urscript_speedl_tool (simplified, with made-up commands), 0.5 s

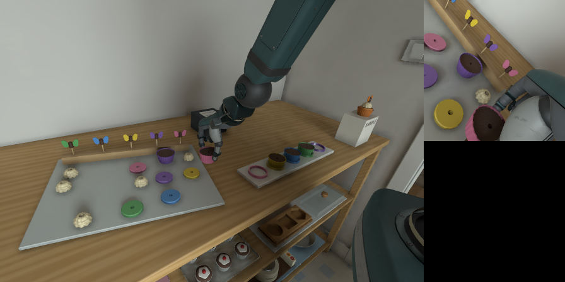R 13 311 521, -1 100 0, -58 -1 81, 27, tips 15 17 124, 16 73 125, 6 45 64. Base. Camera 1213, 3 47 88, 100 -7 0

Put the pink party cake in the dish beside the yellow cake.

speedl(in_tool([-0.194, -0.116, 0.012, 0.00, 0.00, 0.47]), a=5)
rq_move(225)
set_thumb([0.000, 0.000, 0.000])
set_index([0.000, 0.000, 0.000])
set_middle([0.000, 0.000, 0.000])
set_base([0.000, 0.000, 0.000])
